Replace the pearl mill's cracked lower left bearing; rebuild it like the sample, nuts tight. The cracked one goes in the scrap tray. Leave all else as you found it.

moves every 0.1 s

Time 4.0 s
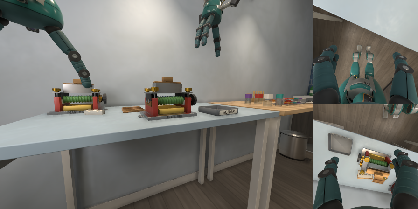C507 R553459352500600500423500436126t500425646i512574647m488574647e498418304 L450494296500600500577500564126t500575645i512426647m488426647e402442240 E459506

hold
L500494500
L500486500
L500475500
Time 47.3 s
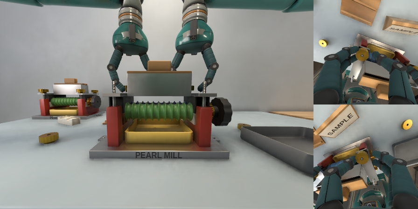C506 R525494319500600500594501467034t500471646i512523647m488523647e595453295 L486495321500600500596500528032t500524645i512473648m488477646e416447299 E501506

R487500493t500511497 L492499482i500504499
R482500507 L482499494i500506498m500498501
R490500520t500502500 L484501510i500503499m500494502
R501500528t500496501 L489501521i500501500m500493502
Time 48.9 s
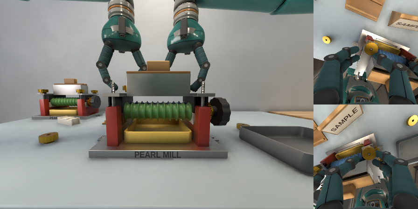C506 R521494321500600500594500467031t500477645i512529648m488523647e589453298 L481495318501600500596500528032t500527646i512477646m488478646e411447297 E501506

R505501533 L485500526
R506501527i500495498 L487501525t500493499
R516501505i500498499m500493498e517499493 L506501520
R522500485i500499500m500494499e525497489 L524500510
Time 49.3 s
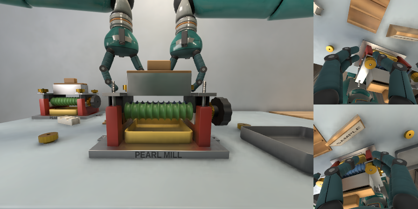C506 R525494329500600500594500467030t500476645i512522646m488524647e591454298 L480495328500600500596500528030t500524646i512477646m488477646e413448298 E501506

R511499476i500501501m500498500 L523499491t500499500
R495499476 L512500477t500501500
R491500474m500501500 L508501470m500507499e498493497
R493500477t500506499 L504500473m500509499
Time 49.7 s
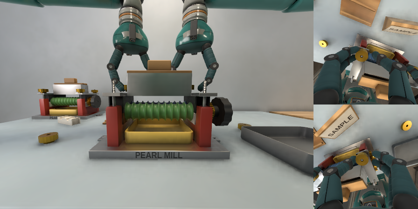C506 R526494320500600500594500467035t500471646i512523647m488522647e595453295 L486495321500600500596500528033t500524645i512474647m488473647e416446299 E501506

R487499491t500507499 L493499480
R481500507t500506499 L483499493i500505499m500501500
R489501521t500501500 L483500511i500502500
R501500528 L488501521
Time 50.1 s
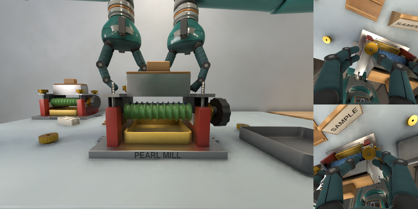C506 R520494321500600500594500467032t500477645i512529648m488523646e589453298 L481495318500600500596500528032t500527646i512477646m488478647e411446297 E501506

R505501533i500493498 L486501526
R507501527t500499500i500494498 L487501525t500493499
R517501506i500498499m500492499 L506501521t500492498
R522500485m500493499 L523500509t500495499
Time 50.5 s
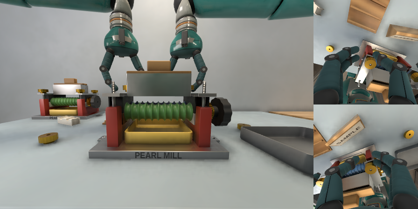C506 R525494329500600500594500467030t500476645i512522646m488525647e591454297 L480495328500600500596500528030t500524646i512477647m488478647e413448298 E501506

R511499477m500498500 L523499491t500499500
R495499476 L512499477t500501500
R491500474m500501500 L508500471
R493500476t500506499 L504499472t500501500m500509498
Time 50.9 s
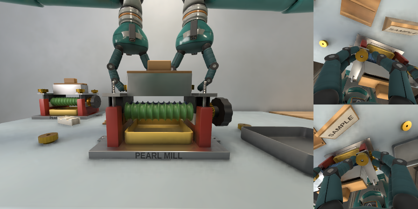C506 R526494320500600500594500467034t500471646i512522646m488522646e595454295 L486495321500600500596500528032t500524645i512475647m488473647e416447299 E501506

R487500491t500507499 L493499480
R481500507 L483500494i500505499m500501500
R489500521t500501500 L483501511i500502499e490499495
R501500529t500499500e494498502 L489500521
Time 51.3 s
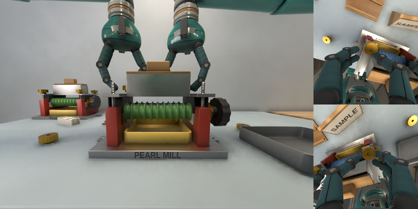C506 R521494321500600500594500467031t500477645i512529647m488523646e589453298 L481494318500600500596500528033t500527646i512477647m488477647e411447297 E501506

R505501532 L486500525
R506501525i500496500 L487502524t500493499i500499500
R516501504i500499500m500493499 L505502521t500492499
R522500485m500495499 L523500510
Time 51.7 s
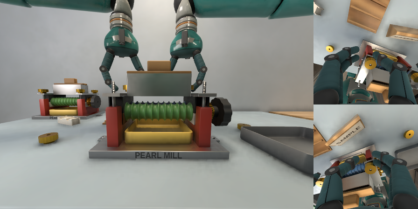C506 R525494329500600500594500467030t500476646i512523647m488524647e591453297 L480495328500600500596500528030t500524646i512477646m488477647e413448298 E501506

R511500477m500498500 L523499491t500499500
R496500476m500500501 L513499477t500501500
R491499474m500501500 L509500470
R493500478t500506499 L504500473m500509498
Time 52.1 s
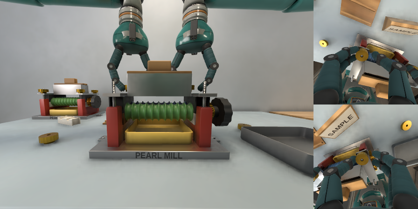C506 R526494319500600500594500467035t500471646i512523646m488523647e595453295 L486495321500600500596500528032t500523646i512474647m488474647e416447299 E501506

R487500492t500507499 L492500481t500501500i500504500m500504499
R481500508t500505499 L482500495m500501500
R489500521t500501499 L483501511i500502500
R501500528t500499500 L489501521
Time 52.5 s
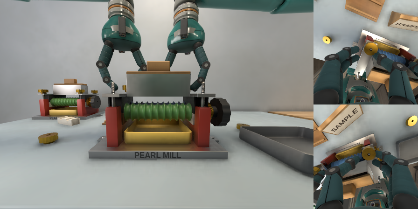C506 R521494321500600500594500467032t500477645i512529648m488523646e589453298 L481494318501600500596499528033t500527646i512477647m488477647e411447297 E501506

R505501532i500493499 L486501524
R506502525 L487501523t500493499
R516501504i500498500m500492499 L506501520t500492499
R522500485 L524500510t500496499e524496509
